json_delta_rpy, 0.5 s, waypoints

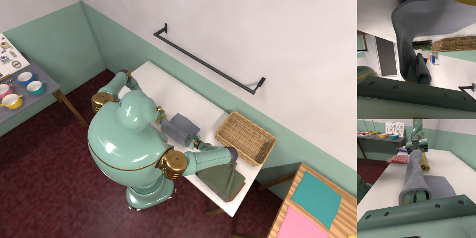R 355 -81 119, 0 96 -27, 95 8 31, 3. L 349 77 117, 0 -96 -28, 95 -8 29, 3. Base. Camera -140 -361 1288, 42 29 -86, 64 -77 6

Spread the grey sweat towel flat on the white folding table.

{"right": {"position": {"x": -1.8, "y": -0.7, "z": 0.8}, "rotation": {"roll": -0.1, "pitch": 0.0, "yaw": 0.0}, "grip": 0.01}, "left": {"position": {"x": -1.8, "y": 0.7, "z": 0.7}, "rotation": {"roll": 0.1, "pitch": 0.1, "yaw": 0.0}, "grip": 0.00}, "base": {"forward": -76.4, "left": 1.8, "turn_left": -0.3}}
